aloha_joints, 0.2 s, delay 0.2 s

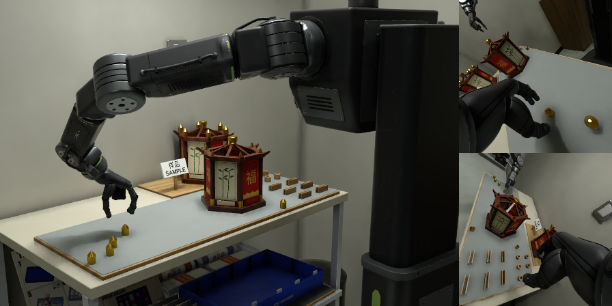R joints 98 66 -104 86 121 -57 -49, 545 -318 285, 0 0 -100, 51 86 0, 22, tips 12 16 104, 12 63 106, 5 36 62, -8 34 55, -18 33 50. L joints 73 57 -110 63 141 -61 -109, 484 364 77, 0 0 -100, 0 100 0, 45, tips 13 -11 104, 20 -68 106, 5 -68 105, -8 -34 55, -18 -33 50. Torso joints 818. Base. Camera -704 883 507, 79 -57 -22, -58 -81 0
[1.277, 0.998, -1.911, 1.097, 2.467, -1.056, -1.899, 0.56, 0.013, -0.011, 0.104, 0.020, -0.068, 0.106, 0.005, -0.068, 0.105, -0.008, -0.034, 0.055, -0.018, -0.033, 0.050, 1.712, 1.147, -1.814, 1.504, 2.110, -0.990, -0.854, 0.27, 0.012, 0.016, 0.104, 0.012, 0.063, 0.106, 0.005, 0.036, 0.062, -0.008, 0.034, 0.055, -0.018, 0.033, 0.050, 0.818, 0.000, 0.000, 0.000]

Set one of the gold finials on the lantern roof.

[1.225, 0.964, -1.898, 1.067, 2.478, -1.026, -1.922, 0.48, 0.013, -0.012, 0.104, 0.020, -0.065, 0.106, 0.005, -0.065, 0.105, -0.008, -0.034, 0.055, -0.018, -0.033, 0.050, 1.712, 1.147, -1.814, 1.503, 2.111, -0.990, -0.855, 0.26, 0.012, 0.015, 0.104, 0.012, 0.063, 0.105, 0.005, 0.036, 0.062, -0.008, 0.034, 0.055, -0.018, 0.033, 0.050, 0.818, 0.000, 0.000, 0.000]
